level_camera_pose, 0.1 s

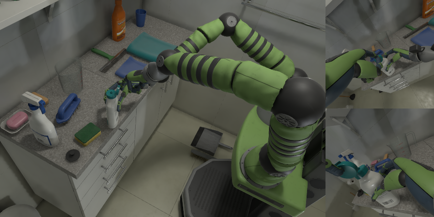R -114 809 715, -43 43 -80, -88 -1 47, 47, tips 15 12 147, 23 73 144, 6 75 144. L -14 689 657, 1 100 -1, 91 -1 -43, 0, tips 35 -91 109, 30 -119 143, 5 -30 68. Camera 922, 9 74 66, 99 -12 0
R472702429457543420412499547047t500500500i500500500m500500500 L496672414501600499591499457000t500500500i500500500m500500500

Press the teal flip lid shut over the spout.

R472702429457543420412500547032t501512501i499489497m500494498 L491672415500600499591499458000m500501501
